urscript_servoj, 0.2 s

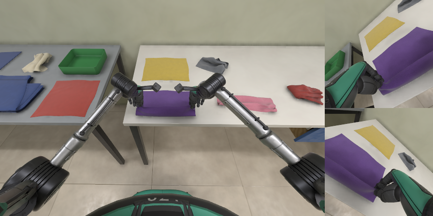R joints 30 31 -38 103 21 -81 40, 503 -142 862, -11 0 -99, 99 0 -11, 0, tips 17 43 124, 22 52 126, 7 47 125, -13 47 121, -27 49 109. L joints 27 20 -34 101 12 -84 36, 508 106 863, -10 0 -99, -99 0 10, 0, tips 15 -48 122, 22 -53 126, 2 -47 126, -12 -47 122, -27 -49 109. Torso joints 310. Base. Head 0 49. Camera 104 0 1359, 61 0 -79, 0 -100 0
servoj([0.5224, 0.5358, -0.6675, 1.8057, 0.3685, -1.4065, 0.6958]) # right
rq_move(255) # right
set_thumb([0.017, 0.043, 0.124]) # right
set_index([0.022, 0.052, 0.126]) # right
set_middle([0.007, 0.047, 0.125]) # right
set_ring([-0.013, 0.047, 0.121]) # right
set_little([-0.027, 0.049, 0.109]) # right
servoj([0.4739, 0.3424, -0.5877, 1.7641, 0.2087, -1.4636, 0.6221]) # left
rq_move(255) # left
set_thumb([0.015, -0.048, 0.122]) # left
set_index([0.022, -0.053, 0.126]) # left
set_middle([0.002, -0.047, 0.126]) # left
set_ring([-0.012, -0.047, 0.122]) # left
set_little([-0.027, -0.049, 0.109]) # left
set_torso([0.310])
set_base([0.000, 0.000, 0.0000])
set_head([0.0010, 0.8500])

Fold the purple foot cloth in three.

servoj([0.6040, 0.4769, -0.6679, 1.6678, 0.4460, -1.4626, 0.6326]) # right
set_thumb([0.020, 0.081, 0.102]) # right
set_index([0.018, 0.027, 0.114]) # right
set_middle([0.005, 0.038, 0.119]) # right
servoj([0.5630, 0.2898, -0.5761, 1.6186, 0.2835, -1.5230, 0.5684]) # left
set_thumb([0.020, -0.079, 0.103]) # left
set_index([0.019, -0.026, 0.114]) # left
set_middle([0.006, -0.036, 0.119]) # left
